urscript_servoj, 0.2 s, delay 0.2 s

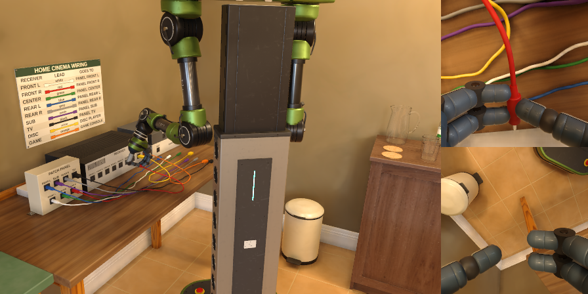R joints 16 -14 137 -22 -90 -137, 384 -332 241, 12 9 -99, -46 89 3, 23, tips 0 -20 129, 12 20 131, -12 19 130. L joints 27 -19 112 -34 -90 -84, 306 393 65, 15 -3 -99, -52 85 -10, 3, tips 0 9 126, 12 -11 131, -12 -10 130. Torso joints 737. Base. Camera -1308 368 726, 92 -20 -33, -20 -98 3
servoj([0.2757, -0.2437, 2.3990, -0.3837, -1.5706, -2.3881]) # right
rq_move(209) # right
set_thumb([0.000, -0.020, 0.129]) # right
set_index([0.012, 0.020, 0.131]) # right
set_middle([-0.012, 0.019, 0.130]) # right
servoj([0.4780, -0.3329, 1.9582, -0.6006, -1.5702, -1.4656]) # left
rq_move(248) # left
set_thumb([0.000, 0.009, 0.126]) # left
set_index([0.012, -0.011, 0.131]) # left
set_middle([-0.012, -0.010, 0.130]) # left
set_torso([0.737])
set_base([0.000, 0.000, 0.0000])

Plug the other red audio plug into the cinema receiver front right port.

servoj([0.2747, -0.2435, 2.3988, -0.3848, -1.5710, -2.3877]) # right
rq_move(210) # right
servoj([0.8849, -0.2635, 1.8977, -0.6044, -1.4971, -1.5872]) # left
rq_move(255) # left
set_thumb([0.000, -0.005, 0.116]) # left
set_index([0.012, 0.004, 0.121]) # left
set_middle([-0.012, 0.004, 0.121]) # left
set_base([0.000, 0.000, -0.0002])
